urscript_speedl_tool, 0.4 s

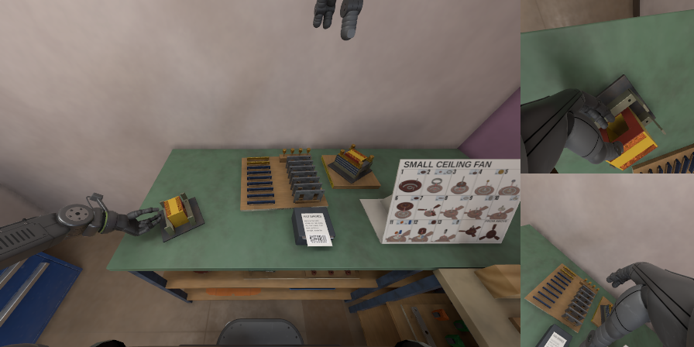R 86 22 269, 0 100 0, 0 0 100, 81, tips 13 -11 103, 20 89 104, 5 90 105, -8 34 56, -18 32 51. L -360 533 320, 81 18 55, 15 -98 10, 28, tips 13 -19 104, 20 -60 105, 5 -59 105, -9 -34 55, -18 -33 49. Base. Head 0 46. Camera 1463, 0 72 70, 100 0 0

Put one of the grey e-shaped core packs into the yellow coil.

speedl(in_tool([0.000, 0.000, 0.000, 0.00, 0.00, 0.00]), a=5) # right
rq_move(44) # right
set_thumb([0.001, 0.028, 0.003]) # right
set_index([0.001, -0.036, 0.003]) # right
set_middle([0.000, -0.030, 0.000]) # right
set_ring([0.000, 0.000, 0.000]) # right
set_little([-0.001, 0.003, -0.002]) # right
speedl(in_tool([0.002, 0.073, -0.011, 0.00, -0.02, 0.03]), a=5) # left
rq_move(196) # left
set_thumb([0.001, -0.009, 0.000]) # left
set_index([0.000, 0.013, 0.002]) # left
set_middle([-0.001, 0.010, 0.000]) # left
set_ring([0.000, 0.000, 0.000]) # left
set_little([0.000, 0.000, 0.000]) # left
set_base([0.000, 0.000, 0.000])
set_head([0.00, 0.00])
